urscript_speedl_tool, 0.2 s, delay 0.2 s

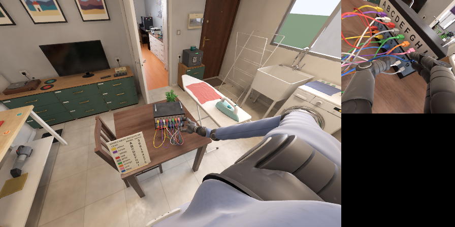R 93 861 757, -63 41 66, 47 -47 74, 38, tips 0 -18 177, 15 38 176, -15 48 178. Base. Camera 1738, 0 69 73, 100 0 0

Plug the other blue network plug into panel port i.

speedl(in_tool([-0.007, 0.005, -0.005, -0.01, 0.02, 0.00]), a=5)
rq_move(179)
set_thumb([0.000, 0.000, 0.000])
set_index([0.000, 0.006, -0.001])
set_middle([0.000, -0.016, 0.000])
set_base([0.000, 0.000, 0.00])
